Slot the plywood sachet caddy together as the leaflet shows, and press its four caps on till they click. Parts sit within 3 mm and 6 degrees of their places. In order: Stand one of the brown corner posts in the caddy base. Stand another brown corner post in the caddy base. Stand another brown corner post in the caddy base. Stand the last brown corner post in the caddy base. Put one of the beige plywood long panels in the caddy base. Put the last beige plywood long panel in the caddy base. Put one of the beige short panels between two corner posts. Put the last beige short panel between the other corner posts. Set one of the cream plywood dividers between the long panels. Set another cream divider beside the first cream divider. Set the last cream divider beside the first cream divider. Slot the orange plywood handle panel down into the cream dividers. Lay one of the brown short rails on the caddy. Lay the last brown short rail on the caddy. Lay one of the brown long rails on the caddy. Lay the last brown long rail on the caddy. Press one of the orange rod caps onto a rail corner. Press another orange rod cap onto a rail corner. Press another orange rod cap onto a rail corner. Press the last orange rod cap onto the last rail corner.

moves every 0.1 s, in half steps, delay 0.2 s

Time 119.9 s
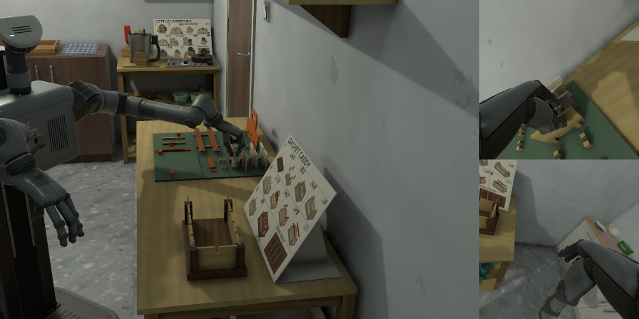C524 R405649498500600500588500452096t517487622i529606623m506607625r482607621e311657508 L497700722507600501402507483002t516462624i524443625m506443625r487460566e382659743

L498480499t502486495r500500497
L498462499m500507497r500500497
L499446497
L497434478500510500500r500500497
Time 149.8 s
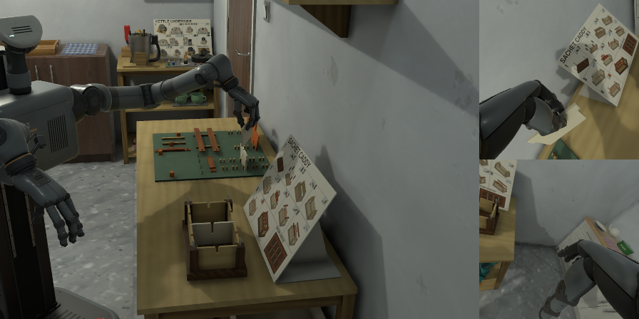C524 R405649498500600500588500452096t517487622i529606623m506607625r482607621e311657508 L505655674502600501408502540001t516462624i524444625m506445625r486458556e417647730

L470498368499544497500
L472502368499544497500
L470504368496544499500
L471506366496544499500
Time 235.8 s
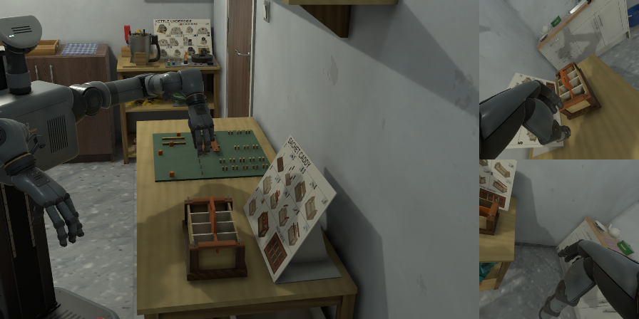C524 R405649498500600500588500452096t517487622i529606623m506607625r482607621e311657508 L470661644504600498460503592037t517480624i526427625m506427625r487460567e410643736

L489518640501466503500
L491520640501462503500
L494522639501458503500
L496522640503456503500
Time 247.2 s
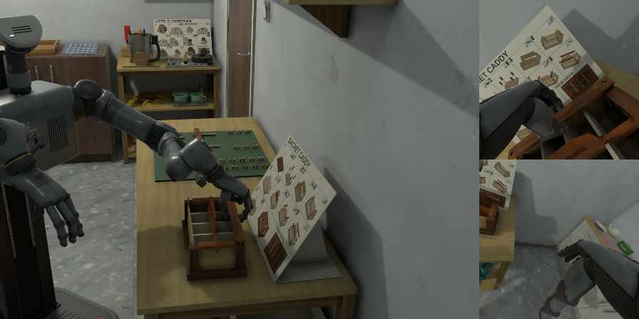C524 R405649498500600500588500452096t517487622i529606623m506607625r482607621e311657508 L501689580499600503401499487019t517471624i525435624m506436625r486457556e439660657

L502512501
L502506501
L502502501
hold
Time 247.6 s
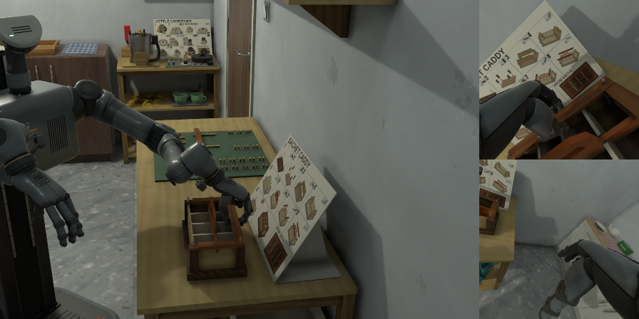C524 R404649498500600500588500452096t517487622i529606623m506607625r482607621e311657508 L501693581499600503401499487019t517472624i525436624m506437624r486457556e438662657

hold
L502500501499500502500
L502498501499500504500
L503496499
L503496497
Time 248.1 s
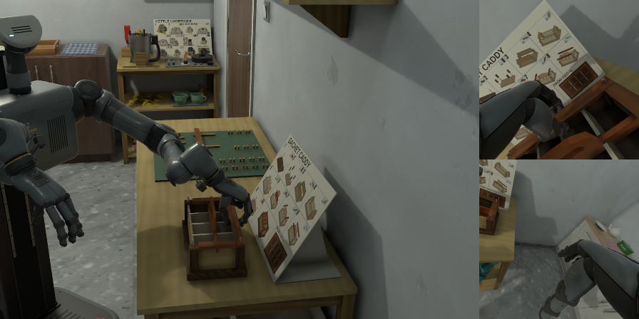C524 R404649498500600500588500452096t517487622i529606623m506607625r482607621e311657508 L501693581498600502401499487019t517472624i525436624m506437624r486457556e438662657

hold
L503498499m500506498
hold
L503500499
L503502499498500499500
hold
L504502501
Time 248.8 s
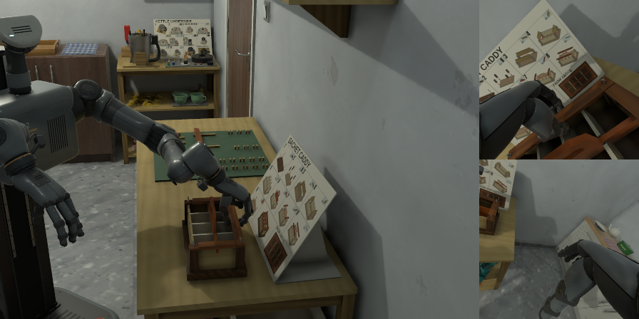C524 R404649498500600500588500452096t517487622i529606623m506607625r482607621e311657508 L501693580497600502401498487019t516472624i525436624m506437624r486457556e438661657

L503502503
hold
hold
hold
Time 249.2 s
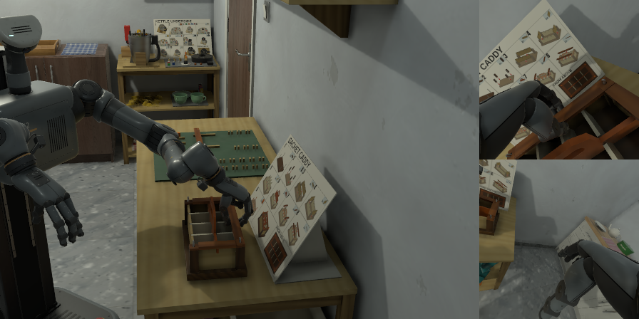C524 R404649498500600500588500452096t517487622i529606623m506607625r482607621e311657508 L501693581498600501401498487019t517472624i525436624m506437624r486457556e438662657

Lt501492498i500502499m500503499
Lt500501500i500501500m500501500
Li500499500m500499500
Lt500501500i500498500m500498500
Lt500501500i500497500m500497500
Lt500502500i500496500m500496500
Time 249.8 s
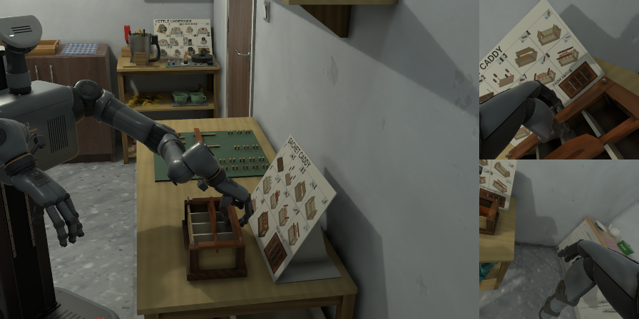C524 R405649498500600500588500452096t517487622i529606623m506607625r482607621e311657508 L501693581498600501401498487023t517475624i525436624m506436625r486457556e438662657

Lt500506500i501493501m500492500r500502504
Lt500505499r500503506
Lt500503499r500502507
Lr500501506
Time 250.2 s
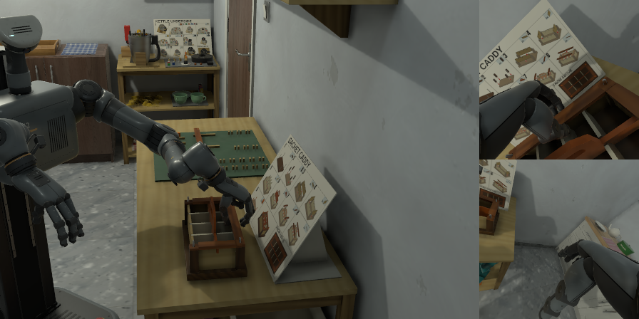C524 R405649498500600500588500452096t517487622i529606623m506607625r482607621e311657508 L501693581498600501401498487033t517479624i526430624m506430625r487458558e438662657

Lt500499500i500499500r500500505
hold
hold
hold
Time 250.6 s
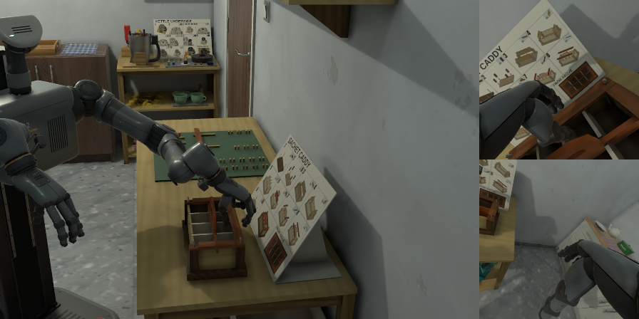C524 R405649498500600500588500452096t517487622i529606623m506607625r482607621e311657508 L501693581498600501401498487036t517480623i526427625m506427625r487460566e438662657

L498488499
L498470499
L501452515
L503438541e516482535
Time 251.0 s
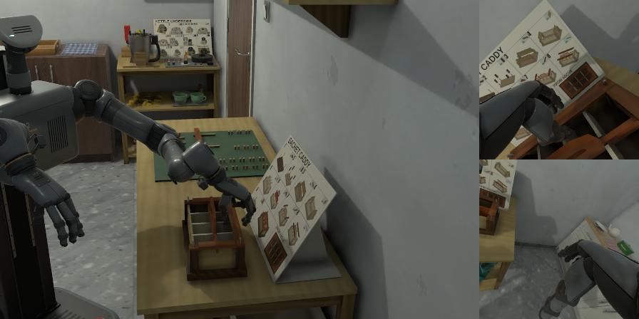C524 R405649498500600500588500452096t517487622i529606623m506607625r482607621e311657508 L501689581498600501401498487036t517480623i526427625m506427625r487460566e439661657

L503438573e516488560
L503448604e509500587
L501462623e500508603
L499474630500500500500e491510609
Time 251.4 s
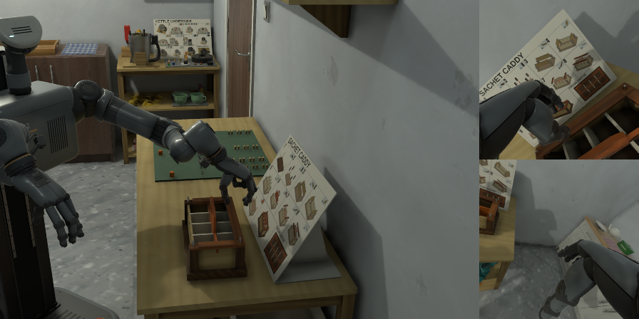C524 R405649498500600500588500452096t517487622i529606623m506607625r482607621e311657508 L502678595498600501401498487036t517480623i526427625m506427625r487460566e442659669

L495482631e482508610
L493488630
L492492632500498500500
L489494633
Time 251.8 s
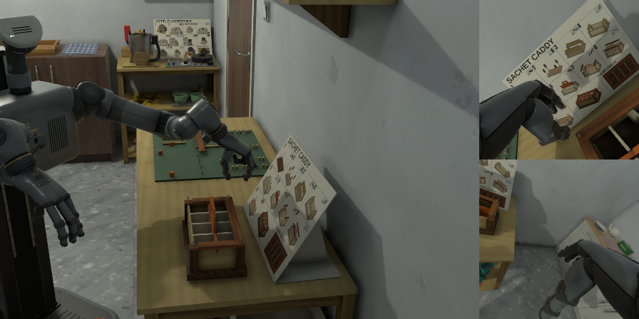C524 R405649498500600500588500452096t517487622i529606623m506607625r482607621e311657508 L501673626499600501401499487036t517480623i526427625m506427625r487460566e438661693

L486496632
L484498632
L482500631
L480502630500498500500
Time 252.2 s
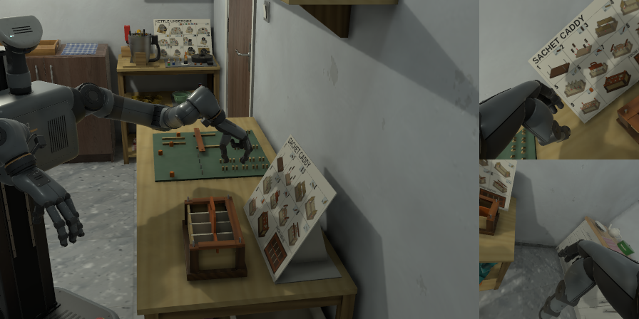C524 R405649498500600500588500452096t517487622i529606623m506607625r482607621e311657508 L498672652499600500401499486036t517480623i526427625m506427625r487460566e426661716

L479504628
L476504629502498501500
L474506628502498501500
L474508630
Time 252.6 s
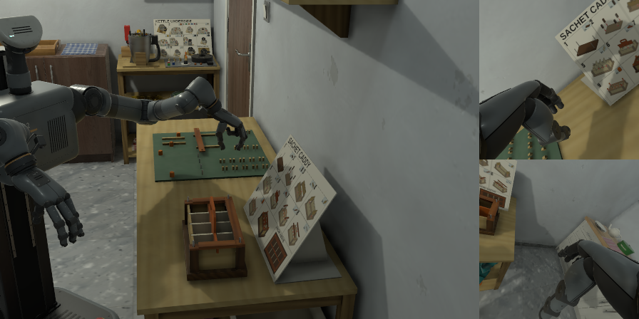C524 R405649498500600500588500452096t517487622i529606623m506607625r482607621e311657508 L493672679499600500401499486036t517480623i526427625m506427625r487460566e408663731

L472510630
L468512628502498501500
L466514628
L465516625500498500500
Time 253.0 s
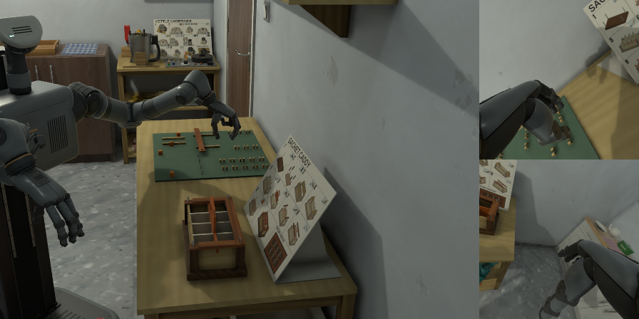C524 R405649498500600500588500452096t517487622i529606623m506607625r482607621e311657508 L487674707500600500401500485036t517480623i526427625m506427625r487460566e391670736

L463516625500498500500
L461518624
L459522623
L458524621500498500500e453502503
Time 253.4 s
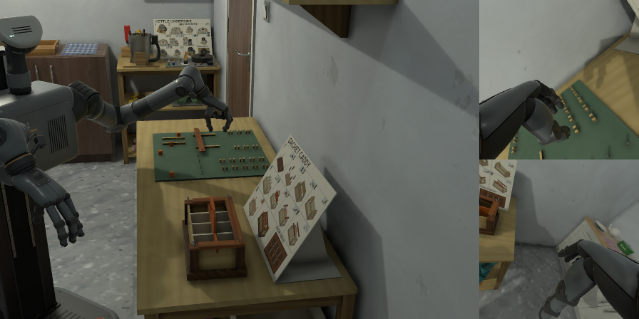C524 R405649498500600500588500452096t517487622i529606623m506607625r482607621e311657508 L479677734500600500401500484036t517480623i526427625m506427625r487460566e377674737

L457526618
L453532617
L451540615
L451548610
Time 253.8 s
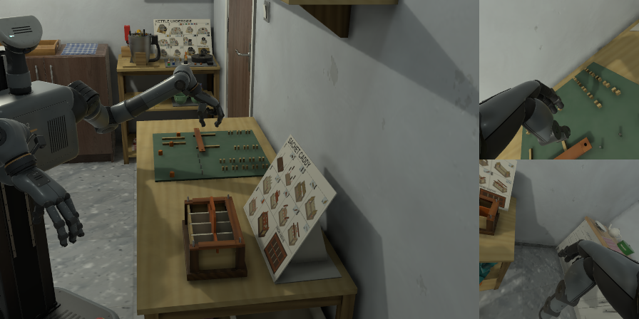C524 R405649498500600500588500452096t517487622i529606623m506607625r482607621e311657508 L469683761500600500401500484036t517480623i526427625m506427625r487460566e368675737

L457558593
L467566567
L480562540
L492548516
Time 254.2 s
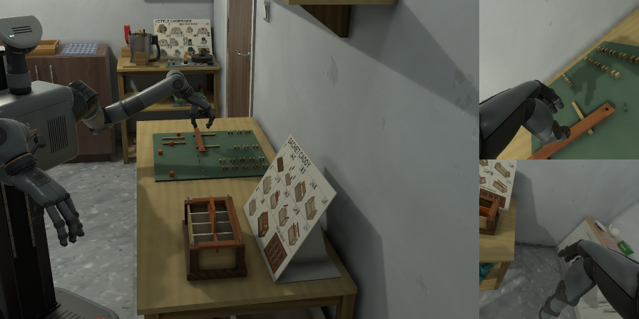C524 R405649498500600500588500452096t517487622i529606623m506607625r482607621e311657508 L460695781500600499401500484036t517480623i526427625m506427625r487460566e363676736

L499530502
L499516497
L501508498
hold
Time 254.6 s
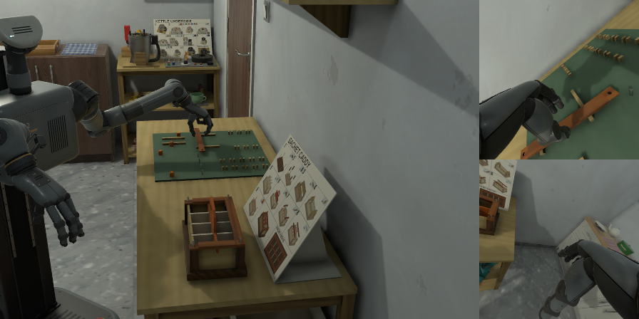C524 R405649498500600500588500452096t517487622i529606623m506607625r482607621e311657508 L459703783500600500401500483036t517480623i526427625m506427625r487460566e362678735

L500502500
hold
hold
hold
L500516500
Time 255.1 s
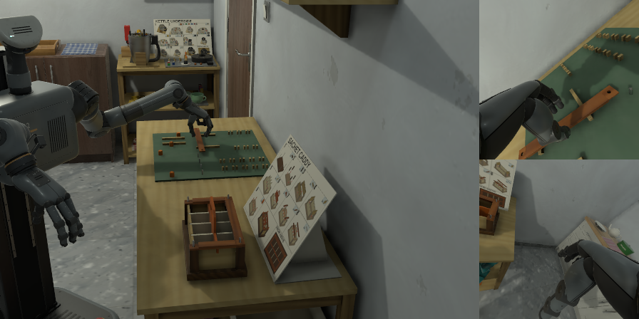C524 R405649498500600500588500452096t517487622i529606623m506607625r482607621e311657508 L459703783500600500401500483036t517480623i526427625m506427625r487460566e362678735

L500532500500498500500
L500534500
L501524498
L501514498
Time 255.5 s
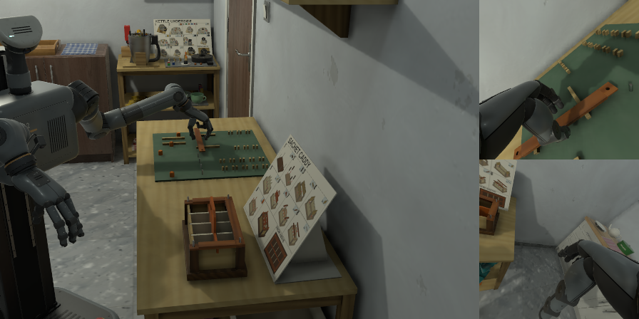C524 R405649498500600500588500452096t517487622i529606623m506607625r482607621e311657508 L459708783500600500402500483036t517480623i526427625m506427625r487460566e362680733

L500506500
L500502500
hold
hold
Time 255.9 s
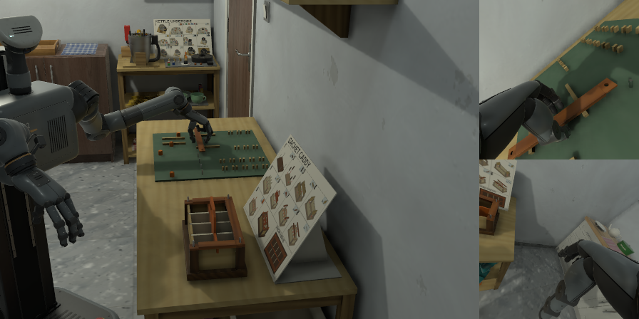C524 R405649498500600500588500452096t517487622i529606623m506607625r482607621e311657508 L459710783500600500402500483036t517480623i526427625m506427625r487460566e362680733

Lt500497500i500503500m500503500
Lt500495500i500505500m500505500
Li500505500m500505500
Lt500496500i500505500m500505500
Lt500496500i500505500m500505500
Li500505500m500505500
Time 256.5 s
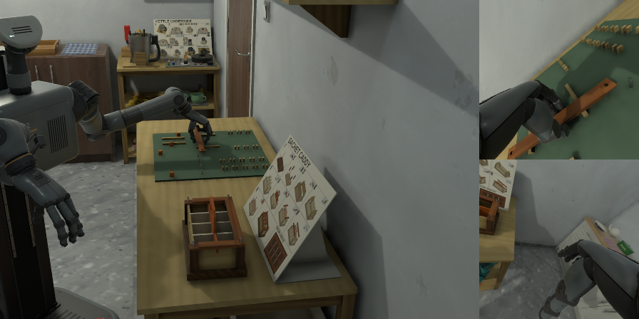C524 R405649498500600500588500452096t517487622i529606623m506607625r482607621e311657508 L459710783500600500402500483027t517475623i525432625m506432625r487460566e362680733

Lt500496500i499505500m500505500
Lt500498499i500501499m500501499
Lt501493498i500503499m500502498r500500499
Lt501487497i500505499m500504498r500500497
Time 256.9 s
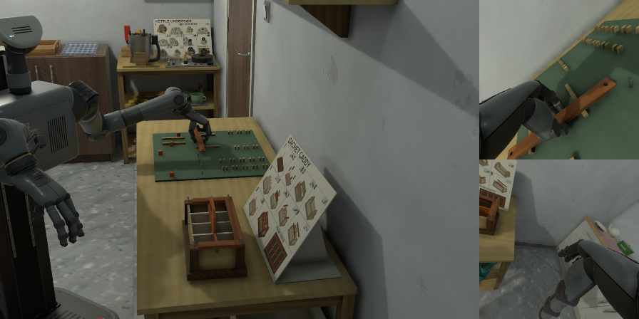C524 R405649498500600500588500452096t517487622i529606623m506607625r482607621e311657508 L459710783500600500402500483021t516474624i525436625m506436625r487460566e362680733

L500498500t501487497i500506498m500506498
L500486500i499507498r500500497
L499472497t501488497m500507498r500500497
L497452491501502498500r500500497
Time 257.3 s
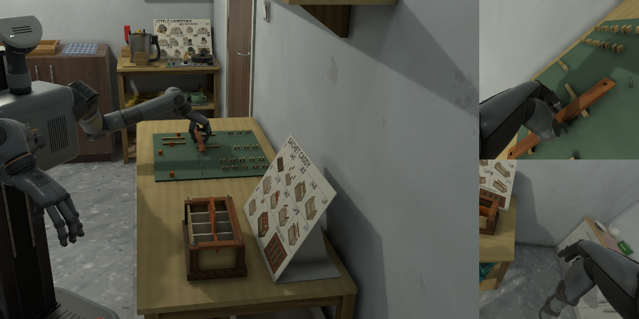C524 R405649498500600500588500452096t517487622i529606623m506607625r482607621e311657508 L459710783500600500402500483019t517472623i525436625m506436624r487460564e362680733

L493434477500506500500r500500497
L489422446500518500500
L482420416500532500500r500499497
L480426394500544500500
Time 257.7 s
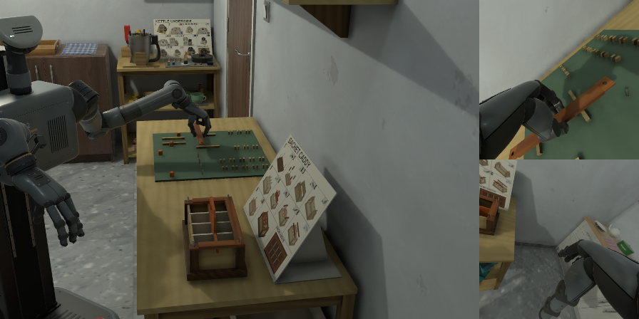C524 R405649498500600500588500452096t517487622i529606623m506607625r482607621e311657508 L458699779500600500401500486019t516472623i525436625m506436625r487460560e360677735

L481436384500550500500
L483444379499554502500r500499499
L485452375499556502500
L487456374498558499500
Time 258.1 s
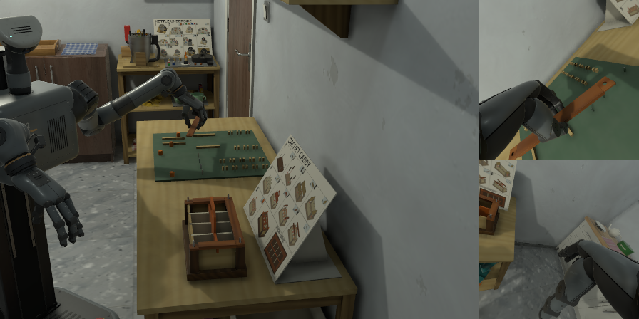C524 R405649498500600500588500452096t517487622i529606623m506607625r482607621e311657508 L454684756501600501402501519019t516472623i525436625m506436625r487459558e356676735

L491460375497560501500
L492464377499562502500
L496468379499562502500
L497470381498562499500
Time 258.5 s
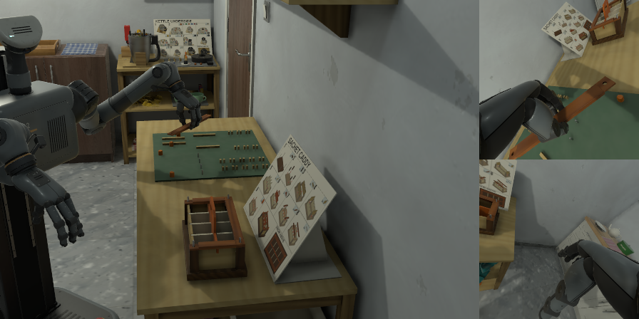C524 R404649498500600500588500452096t517487622i529606623m506607625r482607621e311657508 L451674729500600501419500558019t516472623i525436625m506436625r487458557e360674737

L499472384498562499500
L500474384497560501500e565474513
L502476385497560501500
L504478386498562499500
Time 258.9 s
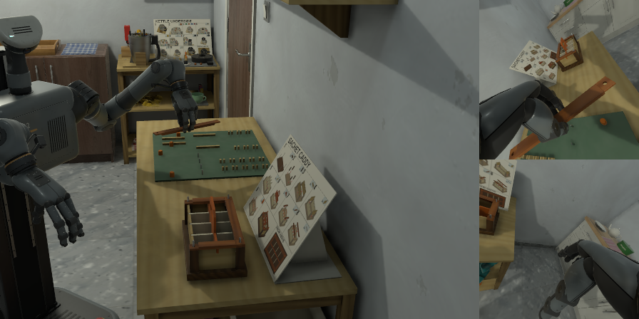C524 R405649498500600500588500452096t517487622i529606623m506607625r482607621e311657508 L451668703501600501453499588019t516472623i525436625m506436625r487458557e373670740

L506480386498562499500
L509480385498560499500
L509480385498560499500
L509482383498560499500
